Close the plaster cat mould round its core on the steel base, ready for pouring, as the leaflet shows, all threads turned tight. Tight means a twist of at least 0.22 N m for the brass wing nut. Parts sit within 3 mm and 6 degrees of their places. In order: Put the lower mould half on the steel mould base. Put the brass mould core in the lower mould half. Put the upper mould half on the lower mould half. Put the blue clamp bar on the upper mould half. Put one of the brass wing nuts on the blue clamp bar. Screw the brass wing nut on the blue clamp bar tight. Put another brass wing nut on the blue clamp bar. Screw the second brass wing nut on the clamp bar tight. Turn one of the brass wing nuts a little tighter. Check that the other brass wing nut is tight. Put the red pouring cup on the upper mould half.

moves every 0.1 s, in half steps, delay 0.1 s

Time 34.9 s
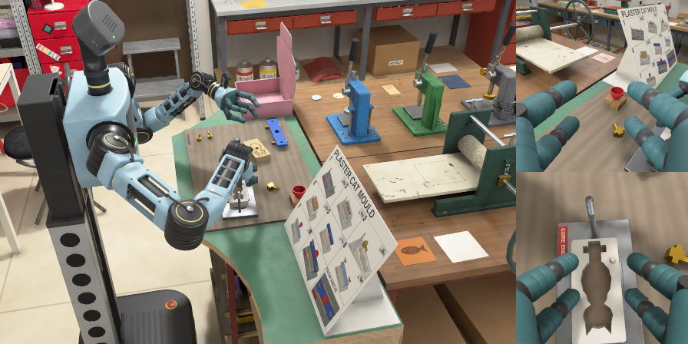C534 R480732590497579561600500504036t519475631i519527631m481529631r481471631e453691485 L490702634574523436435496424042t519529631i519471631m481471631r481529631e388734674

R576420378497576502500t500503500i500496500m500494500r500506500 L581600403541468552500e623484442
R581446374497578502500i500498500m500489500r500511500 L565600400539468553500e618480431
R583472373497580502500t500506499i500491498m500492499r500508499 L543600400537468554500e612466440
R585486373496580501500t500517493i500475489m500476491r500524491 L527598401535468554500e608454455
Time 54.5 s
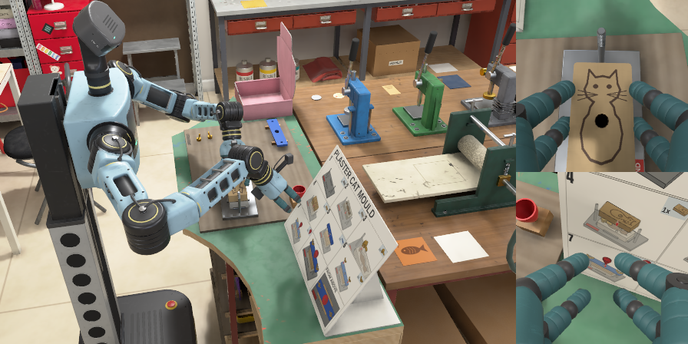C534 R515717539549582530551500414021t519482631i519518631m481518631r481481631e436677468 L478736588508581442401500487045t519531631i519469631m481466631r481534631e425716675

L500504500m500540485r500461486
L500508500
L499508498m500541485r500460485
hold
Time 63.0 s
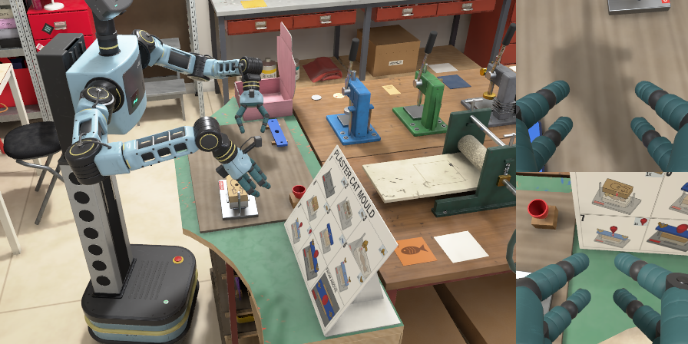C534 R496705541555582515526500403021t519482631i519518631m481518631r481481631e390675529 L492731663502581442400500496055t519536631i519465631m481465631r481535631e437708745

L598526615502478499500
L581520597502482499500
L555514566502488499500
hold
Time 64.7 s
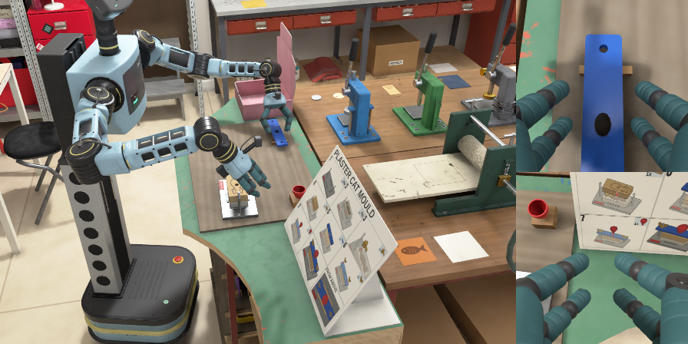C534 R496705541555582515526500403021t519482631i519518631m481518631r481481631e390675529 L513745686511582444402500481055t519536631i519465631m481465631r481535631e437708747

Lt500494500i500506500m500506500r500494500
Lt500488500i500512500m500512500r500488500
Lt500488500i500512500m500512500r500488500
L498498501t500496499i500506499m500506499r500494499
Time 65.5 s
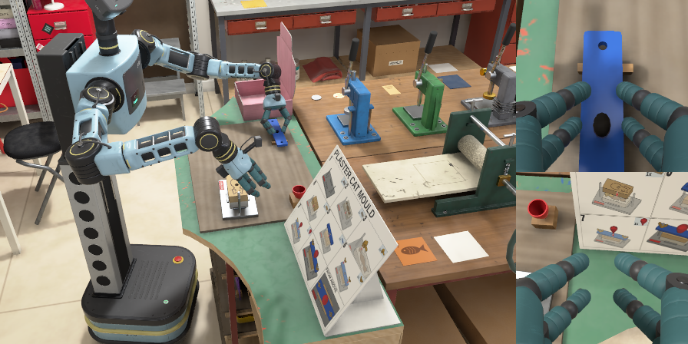C534 R496705541555582515526500403021t519482631i519518631m481518631r481481631e390675529 L513746686511582444402500481011t519515628i519489627m481475631r481525631e436708747

L498496501t500513505i500481508m500503500r500497500
L498486501m500504501r500496501
L498472501m500505501r500495500
L497454502m500507500r500493500
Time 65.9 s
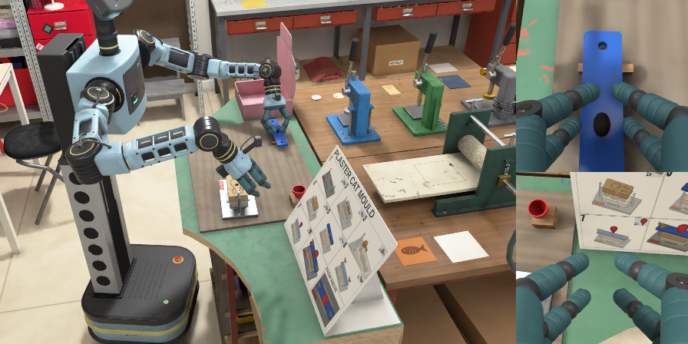C534 R496705541555582515526500403021t519482631i519518631m481518631r481481631e390675529 L513746686511582444402500481016t519518629i519486629m481474631r481526632e436708747

L497442502t500501501m500508499r500492499
L497452502
L498468501m500509498r500491498
Lm500510497r500490497
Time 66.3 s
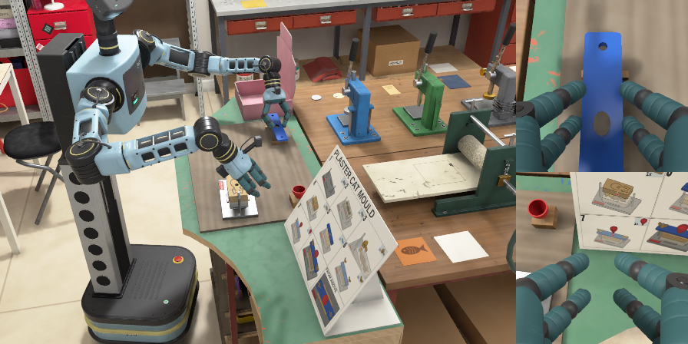C534 R496705541555582515526500403021t519482631i519518631m481518631r481481631e390675529 L513739686511582444402500481027t519522631i519479631m481474633r481526633e437706748

Lr500489497
Lm500511497
Lm500512497r500488497
L495496496m500513496r500488496
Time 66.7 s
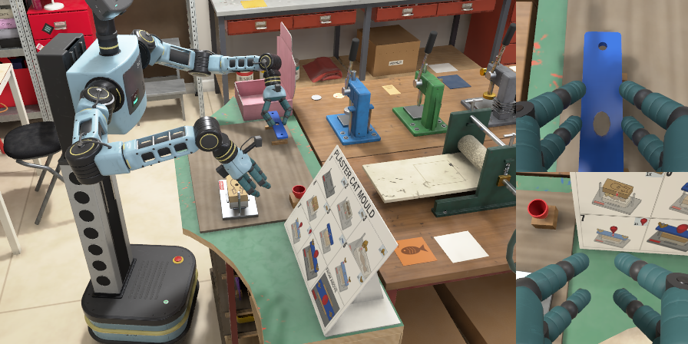C534 R496705541555582515526500403021t519482631i519518631m481518631r481481631e390675529 L513737686511582444402500481027t519522631i519479631m481474632r481526632e438705748

L486486473r500487496
L476474444m500514496r500486496
L464458406500502500500m500514496r500486496e516506467
L453446379m500515495r500485495e523506453
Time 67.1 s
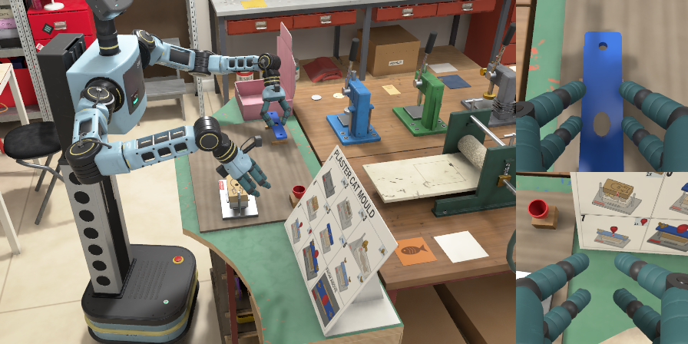C534 R496705541555582515526500403021t519482631i519518631m481518631r481481631e390675529 L511736682511582444402500481027t519522631i519479631m481474632r481526632e438705748

L447438359499504498500r500484495
L443436353m500516495
L441434351m500517495r500483495
L440436349
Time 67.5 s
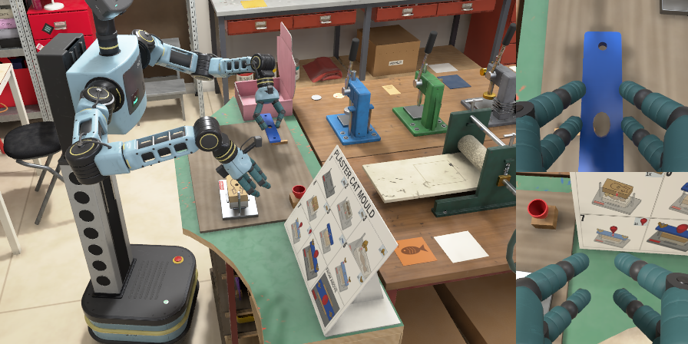C534 R496705541555582515526500403021t519482631i519518631m481518631r481481631e390675529 L504727659510582444402500482027t519522631i519479631m481474632r481525632e444705737

L440444349500504500500m500518494r500482494
L440456349m500519494
L440470349r500481494e523488392
L440484349497504499500m500520494
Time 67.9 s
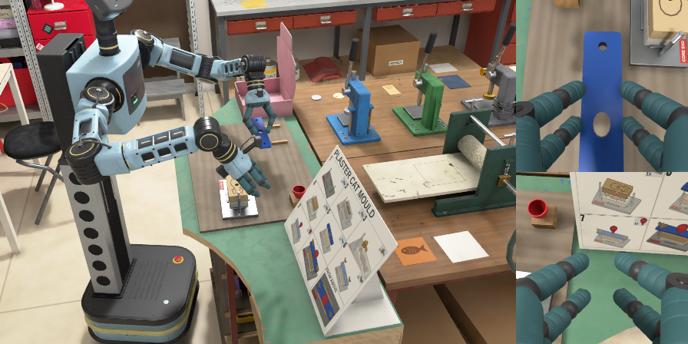C534 R496705541555582515526500403021t519482631i519518631m481518631r481481631e390675529 L496719639510582444401500483027t519522631i519479631m481475631r481525632e448703726

L440494349r500480493
L441500351m500521493r500479493
L441510351499502498500
L442522355499502498500m500522493r500478493
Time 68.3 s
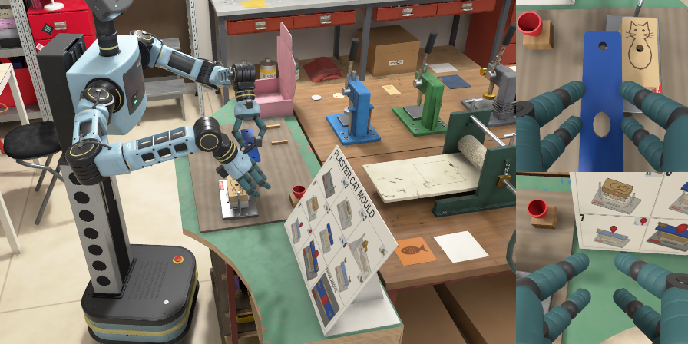C534 R496705541555582515526500403021t519482631i519518631m481518631r481481631e390675529 L488718615508582444401500485027t519522631i519479631m481475631r481525631e450701709

L447530369m500523492r500478492e475490393
L455532392499502498500r500477492
L469524429m500524492
Lr500476492
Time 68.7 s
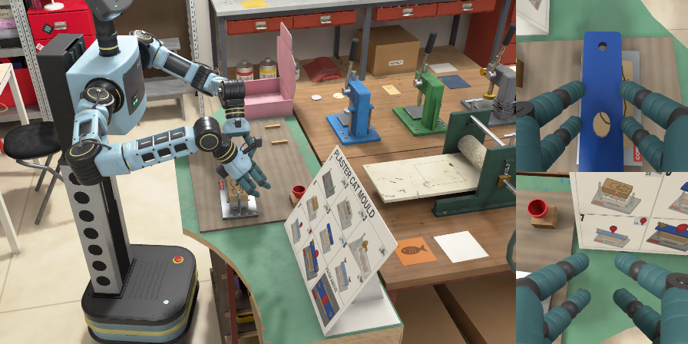C534 R496705541555582515526500403021t519482631i519518631m481518631r481481631e390675529 L480722593508582444401500486027t519522631i519479631m481475631r481525631e448699693

Lm500525491r500476491
Lr500475491
Lm500526491
Lm500527491r500474491
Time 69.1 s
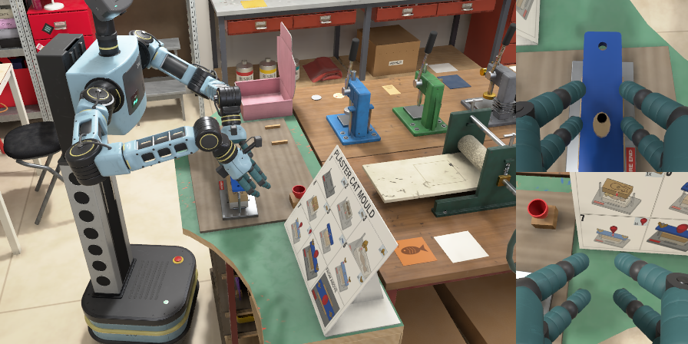C534 R496705541555582515526500403021t519482631i519518631m481518631r481481631e390675529 L478724588508582443401500487027t519522631i519479631m481475631r481525631e446698689

L498498501m500527490r500474490
L498500501m500527490r500473490
L498506501497500499500m500528490
L498512501r500472489
L498520501m500529489
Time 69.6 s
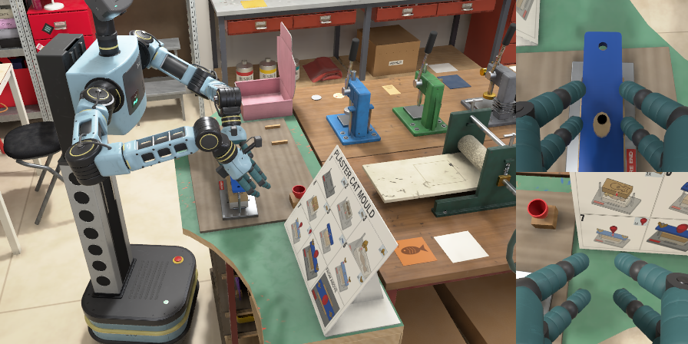C534 R496705541555582515526500403021t519482631i519518631m481518631r481481631e390675529 L478724588508582443401501487027t519522631i519479631m481475632r481525631e446698689

L499522503r500471489
L499520503m500530489
L498512504m500530488r500470488
Lm500531488
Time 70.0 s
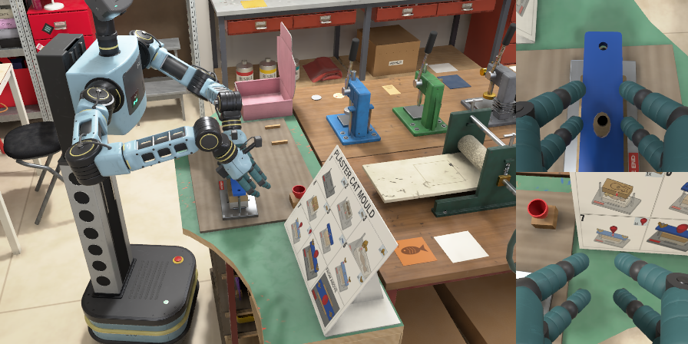C534 R496705541555582515526500403021t519482631i519518631m481518631r481481631e390675529 L478728588508581442401500487027t519522631i519479631m481475632r481525632e446700689

Lr500469488
Lm500531487r500469487
Lm500532487r500468487
hold
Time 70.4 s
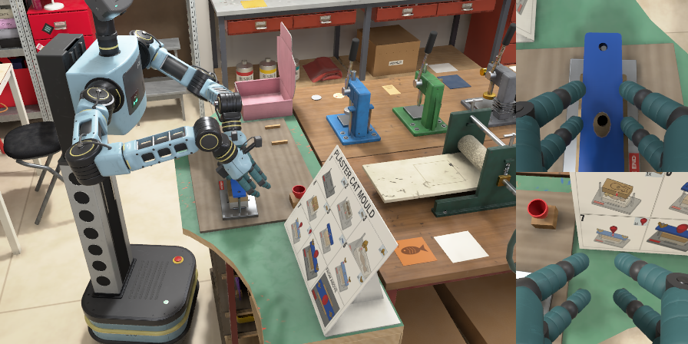C534 R496705541555582515526500403021t519482631i519518631m481518631r481481631e390675529 L478728588508581442401501487027t519522631i519479631m481475632r481525631e446701689

Lm500533486r500467486
hold
Lr500466486
Lm500534485
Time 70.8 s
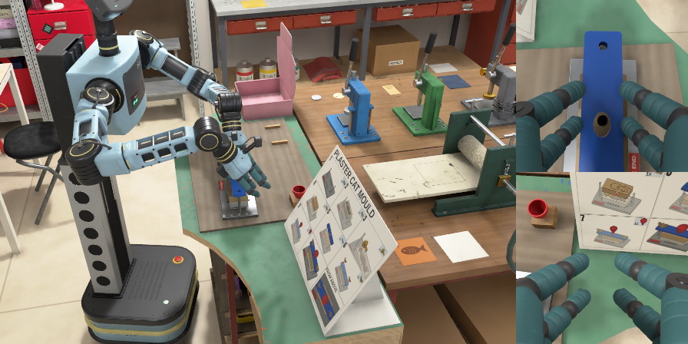C534 R496705541555582515526500403021t519482631i519518631m481518631r481481631e390675529 L478728588508581442401500487027t519522631i519479631m481475632r481525631e446701689

Lr500465485
L497502502m500535485
L498510504m500535484
L498520504r500464484
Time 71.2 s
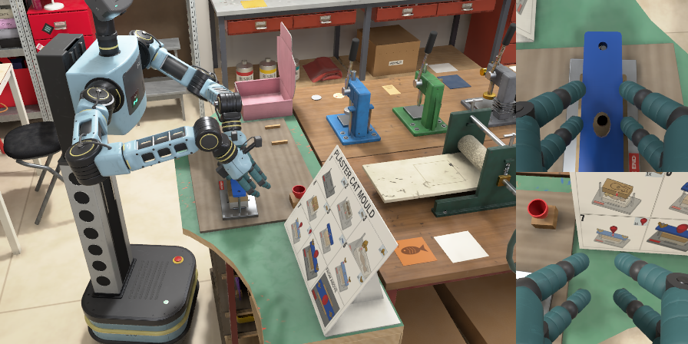C534 R496705541555582515526500403021t519482631i519518631m481518631r481481631e390675529 L478729588508581442401501487027t519522631i519479631m481475632r481525632e446701689

L498524504m500536484
L498522504t500510500i500490501m500527488r500472488
Lt500514500i500485500m500522490r500478490
Lm500520491r500480491
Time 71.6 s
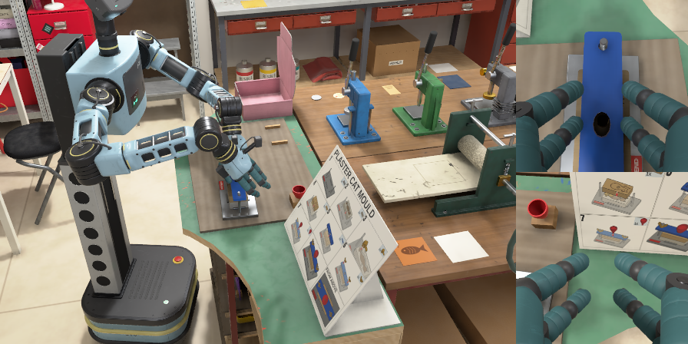C534 R496705541555582515526500403021t519482631i519518631m481518631r481481631e390675529 L478733588508581442401500487043t519530631i519471631m481475631r481525631e445702690

Lm500518492r500482492
Li500497500m500516493r500483493
Lm500515494r500485494
Lm500513495r500487495
Lm500511496r500489496
